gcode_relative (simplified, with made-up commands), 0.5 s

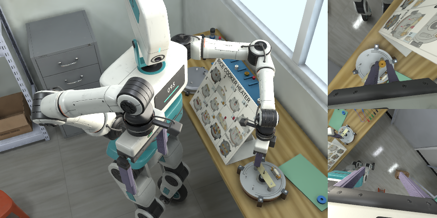R 326 -390 550, 0 0 -100, 0 -100 0, 128. L 485 101 99, 0 1 -100, -20 98 1, 25. Base. Camera 674 -769 1299, -41 56 -72, 84 54 -6

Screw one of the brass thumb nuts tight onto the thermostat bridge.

T2 G91 G1 X-0.1 Y0.2 Z-1.0 A-0.3 B0.0 C-58.2 S20.4
